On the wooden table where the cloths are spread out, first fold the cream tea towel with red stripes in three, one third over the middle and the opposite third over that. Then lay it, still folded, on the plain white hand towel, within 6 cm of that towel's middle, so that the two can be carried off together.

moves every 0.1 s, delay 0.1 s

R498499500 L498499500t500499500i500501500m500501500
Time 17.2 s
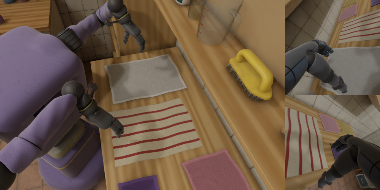C553 R466663333500600500587500451083t517489604i526592607m507592607e410618277 L484651442500600501413499549083t517511604i526408607m507408607e429651504

R496499492 L498505500t500489501i500512500m500512500
R493499481 L499516499
R491498471 L499528499t500485501i500511500m500511500
R489498466 L499536500t500487500i500511500m500511500
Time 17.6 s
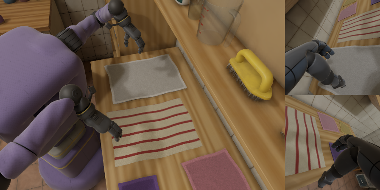C553 R465663328500600500587500451083t517489604i526592607m507592607e408618274 L484656442499600501413499549067t517501605i526418607m507418607e428653504

R488499464 L499542500t500487500i500512500m500512500
R488499464 L498544500t500487500i500512500m500512500e477509501
R488499464 L498544500t500494500i500511500m500511500
R488499464 L498541500t500491499i500506499m500503499
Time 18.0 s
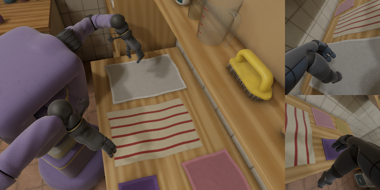C553 R461663312500600500587500451083t517489604i526592607m507592607e398619263 L484675442499600501413499549038t517486606i526432607m507432607e418658504

R488499464 L499534500t500498500i500504500m500504500e488516496
R488499464 L499526500t500498500e493515495
R489498464 L499515500t501491498i500510498m500506499e497508497
R488499464 L499505500t502475492i500519493m500511497
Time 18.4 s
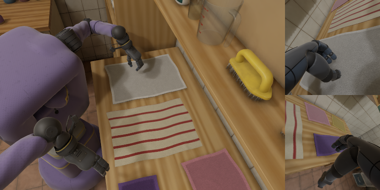C553 R456663297500600500587500451083t517489604i526592607m507592607e386621253 L483688442499600500413499549029t517482605i526437607m507437607e411664503

R489499467 L499500500501500500500t500501500i500499500m500499500
R491498473 Lt499509502
R494498483
R497499493 Li500497501m500497501
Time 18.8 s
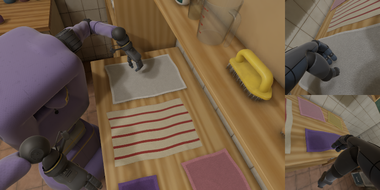C553 R453663284500600500587500451083t517489604i526592607m507592607e375623247 L483689442499600501413499549022t517478605i526440606m507440606e411664503

hold
hold
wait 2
L498498500
R498497500 L498497500
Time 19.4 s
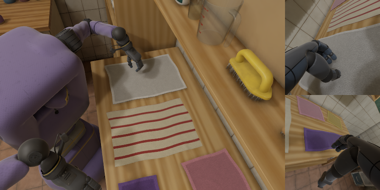C553 R453663283500600500587500451083t517489604i526592607m507592607e373624246 L483689442499600501413499549028t516482605i526438607m507438607e411664503

hold
hold
L499498500
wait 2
Le502511496
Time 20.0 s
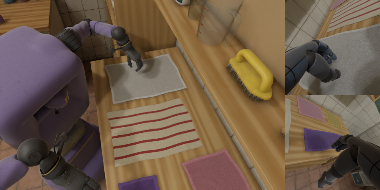C553 R452663283500600500587500451083t517489604i526592607m507592607e373624246 L483689442499600501413499549028t516482605i526438607m507438607e411664503

Le503522491
Le504526488
Le504524488
Le504524487
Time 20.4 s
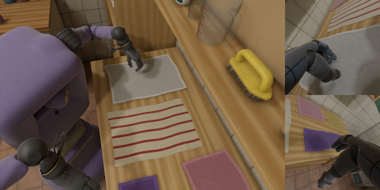C553 R452663283500600500587500451083t517489604i526592607m507592607e373623246 L483689442500600501413499549028t516482605i526438607m507438607e411672500

L498499499e505524486
Le506524484
Le507524483
L499499500e506517487
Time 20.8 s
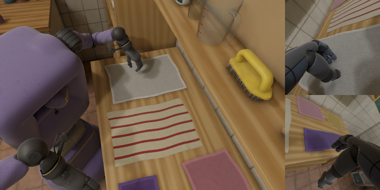C553 R452663283500600500587500451083t517489604i526592607m507592607e373623246 L483689442500600501413499549028t516482605i526438607m507438607e413682493

hold
hold
hold
L506499487499498499500
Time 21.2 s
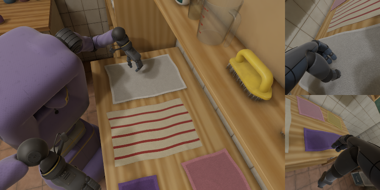C553 R452663283500600500587500451083t517489604i526592607m507592607e373623246 L483689442500600501413499549028t516482605i526438607m507438607e414687490

L513499473498496498500
L519499461498494496500
L522498455498492495500
L522498454498492495500
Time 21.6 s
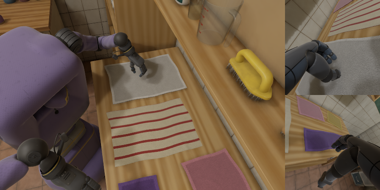C553 R452663283500600500587500451083t517489604i526592607m507592607e373624246 L490689430503600499410503543028t516482605i526438607m507438607e423685490

L522499456498492496500
L524499460498490497500e547495476
L527499464498489498500e543503467
L531499470498487499500
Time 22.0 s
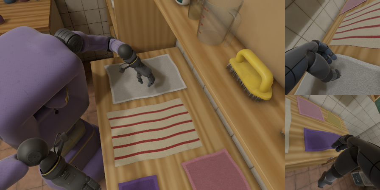C553 R452663283500600500587500451083t517489604i526592607m507592607e373623246 L501689412509600498405509530028t516482605i526438607m507438607e444681484

L533499476499485500500
L536498480500483501500
L537498484500482502500
L538498486500482503500
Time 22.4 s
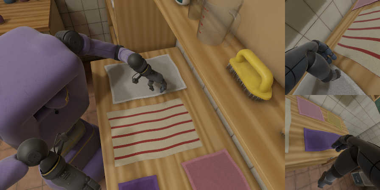C553 R452663283500600500587500451083t517489604i526592607m507592607e373623246 L517689403508600499401508506028t516482605i526438607m507438607e459683467

R499499501 L538498487500482503500
L538498487500482502500
L537498488500482502500
L531498490500485502500
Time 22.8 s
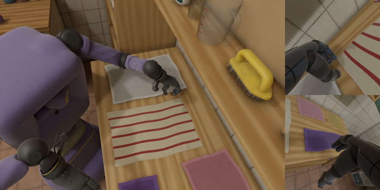C553 R452663283500600500587500451083t517489604i526592607m507592607e373623246 L534689398504600500402504479028t516482605i526438607m507438607e469682450

L523498492500488501500
L513499496500493500500
hold
hold
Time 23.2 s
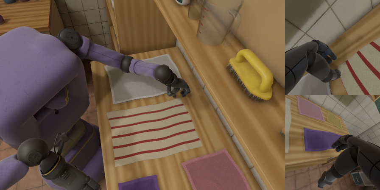C553 R452663283500600500587500451083t517489604i526592607m507592607e373623246 L543689395502600501406502465028t516482605i526438607m507438607e475679438

hold
L499498500e504493505
Le507485511
L500498501e508481514
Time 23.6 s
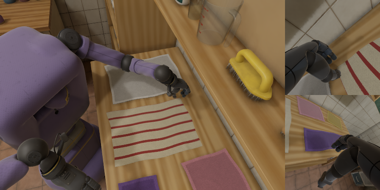C553 R452663283500600500587500451083t517489604i526592607m507592607e373624246 L543689395502600501406502465028t516482605i526438607m507438607e475678439

Le508480514
L499498501e508480513
Le507480511
Le506480509
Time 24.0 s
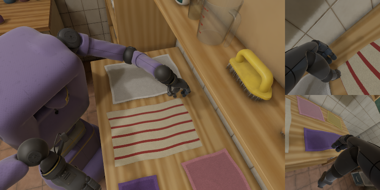C553 R452663283500600500587500451083t517489604i526592607m507592607e373623246 L543689395502600501406502465028t516482605i526438607m507438607e478669446

Le506479508
L499498501e506479507
Le505480506
Le505480504
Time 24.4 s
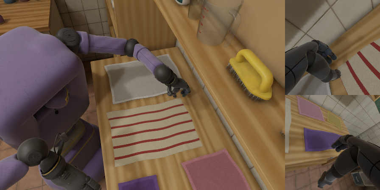C553 R452663283500600500587500451083t517489604i526592607m507592607e373623246 L543689395502600501406502465028t516482605i526438607m507438607e480660451

Le504480503
L499498500e504480502
L500497501e504480501
Le503481500
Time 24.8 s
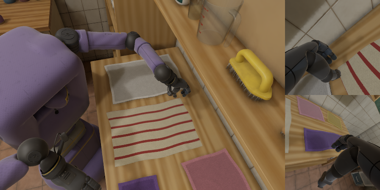C553 R452663283500600500587500451083t517489604i526592607m507592607e373623246 L543689395502600501406502465028t516482605i526438607m507438607e482652453

Le503480499
hold
hold
hold
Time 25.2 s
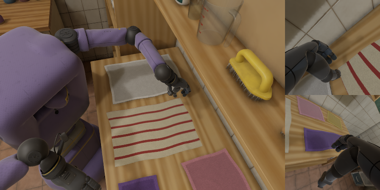C553 R452663283500600500587500451083t517489604i526592607m507592607e373623246 L543689395501600501406501465028t516482605i526438607m507438607e483644454

hold
L498503501
L498511501
L499517502
L499519503
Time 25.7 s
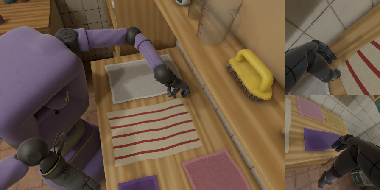C553 R452663283500600500587500451083t517489604i526592607m507592607e373623246 L543693395501600500406501465028t516482605i526438607m507438607e482645454

L498518502
L498516501
L499511500
L499506500
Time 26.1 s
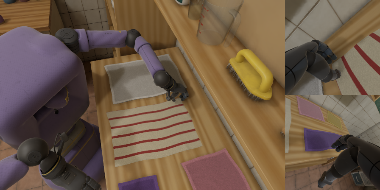C553 R452663283500600500587500451083t517489604i526592607m507592607e373623246 L543701396501600501406501465028t516482605i526438607m507438607e482649454

L499503500
L499502500
L499502501
L499503501
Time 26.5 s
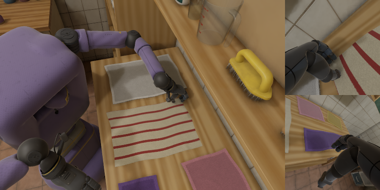C553 R452663283500600500587500451083t517489604i526592607m507592607e373623246 L543703396501600500406501465028t516482605i526438607m507438607e482650454

L499503501
L499503500
R499499500 L499504500
hold
hold
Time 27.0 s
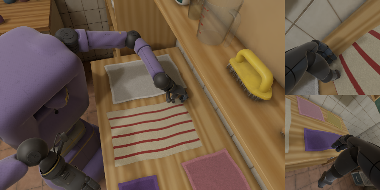C553 R452663283500600500587500451083t517489604i526592607m507592607e373623246 L543703396502600500406502465028t516482605i526438607m507438607e482650454

Lt501499500
hold
Lt502499501i500499500m500499500
hold
Lt501495500i500505500m500505500
Lt501494500i500505500m500505500
L499503501500500500500t501494500i500505500m500505500
Lt501494500i500505500m500505500
Lt501493499i500505500m500505500
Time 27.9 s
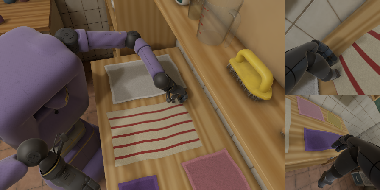C553 R452663283500600500587500451083t517489604i526592607m507592607e373624246 L543703396501600500406501465022t515480606i526443606m507443606e482650454

Lt501492499i500505500m500505500
Li500505500m500505500
Lt501494500i500505500m500505500
Lt501495500i500505500m500505500
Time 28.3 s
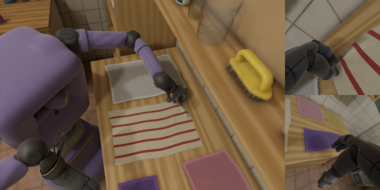C553 R452663283500600500587500451083t517489604i526592607m507592607e373623246 L543703396501600500406501465011t516475606i526449606m507449606e482650454

L498504501t501495500i500505500m500505500
Lt501494500i500505500m500505500
Lt501493499i500505500m500505500
L499504502t501492499i500505500m500505500
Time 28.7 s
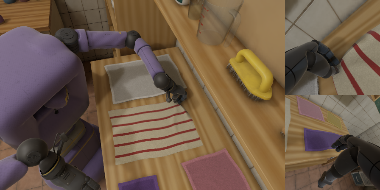C553 R452663283500600500587500451083t517489604i526592607m507592607e373623246 L543703396501600500406501465002t516472606i526455606m507455606e482650454

Lt501491499i500504500m500504500
Lt501494499i500501499m500501499
Lt502481493i500511494m500506497
L498503502t504467484i500520487m500512493
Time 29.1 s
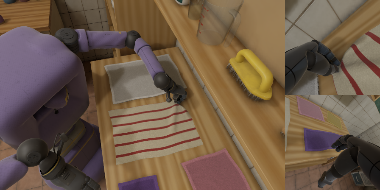C553 R452663283500600500587500451083t517489604i526592607m507592607e373623246 L543703396501600500406501465000t516470607i526457607m507457607e482650454

L499503502t506459475i500526481m500516491
Lt506460476i500525482
hold
L498503501
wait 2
L496489500501501500500
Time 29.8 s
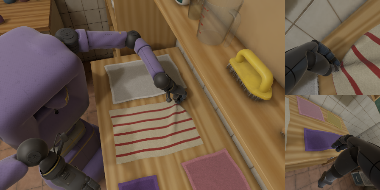C553 R452663283500600500587500451083t517489604i526592607m507592607e373623246 L543703396502600500406501465000t516468606i526459606m507459606e482650454

L492478499501502500500
L484468497501502500500
L476465495500503500500
L469468494500503500500
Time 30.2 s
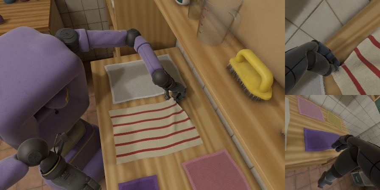C553 R452663283500600500587500451083t517489604i526592607m507592607e373623246 L540696395501600501406502467000t516468606i526459606m507459606e482648455

L464475492500503500500
L459483491500503501500e500493502
L457490490
L456499490500502500500
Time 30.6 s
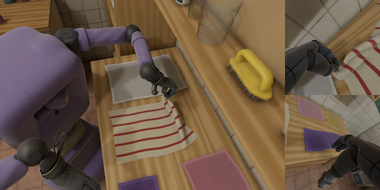C553 R452663283500600500587500451083t517489604i526592607m507592607e373623246 L525685392501600501404502472000t516468606i526459606m507459606e481644458

L457507490500503500500
L460517491500503500500
L465523492500503501500
L474526495501503501500
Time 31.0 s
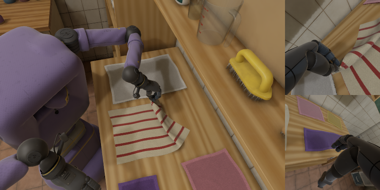C553 R452663283500600500587500451083t517489604i526592607m507592607e373623246 L508688387502600500403502475000t516468606i526459606m507459606e481647457

L483525497
L490523498500502500500e500508497
L494519499t506461478m500514492
L497510500t504472486i500515489m500507495
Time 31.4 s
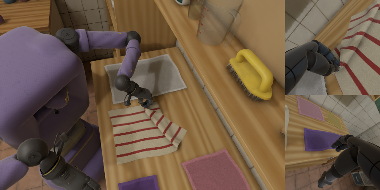C553 R452663283500600500587500451083t517489604i526592607m507592607e373624246 L499699385501600501402501479000t516468606i526459606m507459606e481652455

Lt501493496i500496497m500492499
Lt501510500i500483500m500485501
Lt501514500i500482501m500481501
Li500485501m500485501
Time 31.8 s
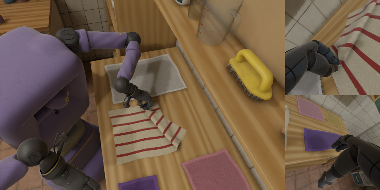C553 R452663283500600500587500451083t517489604i526592607m507592607e373624246 L499702385501600501402501479000t517467605i526452606m507452606e481653455

Lt500507500i500494500m500494500
Lt500502500
Li500501500m500501500
hold
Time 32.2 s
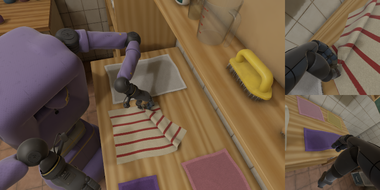C553 R452663283500600500587500451083t517489604i526592607m507592607e373624246 L499702385501600501402501479025t517480606i526440607m507440607e481653455

Lt500499500
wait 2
L501487499t500502500i500498500m500498500
L504475496
L511471490500498500500
L519475484500495500500
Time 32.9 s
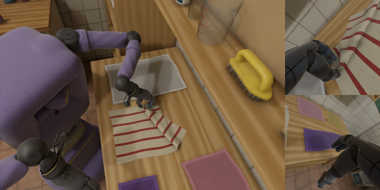C553 R452663283500600500587500451083t517489604i526592607m507592607e373624246 L500697384501600501402501479027t517481606i526438607m507438607e482651455

L528484477500491500500
L534493472500489499500e507498462
L538496470500488499500e506497458
L538497470499488499500e504497456
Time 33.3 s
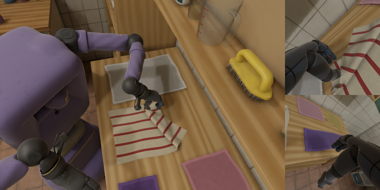C553 R452663283500600500587500451083t517489604i526592607m507592607e373623246 L512691375501600501405501468028t517482606i526438607m507438607e485649443

L538498469499488499500e501498453
L537497470500488499500e498497450
L534497473500489499500e495496451
L531497475499490499500e492495451
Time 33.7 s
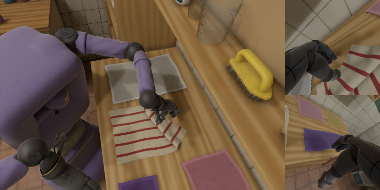C553 R452663283500600500587500451083t517489604i526592607m507592607e373623246 L529690362501600501413501451028t517482606i526438607m507438607e486647424

L527497479499492499500
L521497484500493499500
L513498490500496499500
hold
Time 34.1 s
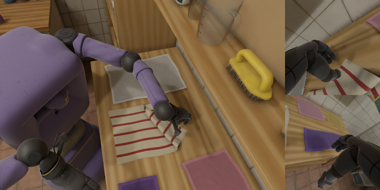C553 R452663283500600500587500451083t517489604i526592607m507592607e373623246 L541690353501600501420501440028t517482606i526438607m507438607e482645405

L500499501
hold
hold
hold
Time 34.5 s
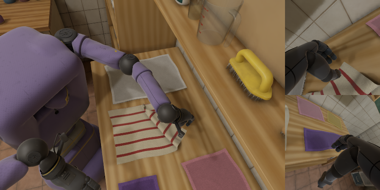C553 R452663283500600500587500451083t517489604i526592607m507592607e373623246 L543690352501600501420502439028t517482606i526438607m507438607e482644402

hold
L499499502
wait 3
L498504502
L499513501499499500500
L499520501
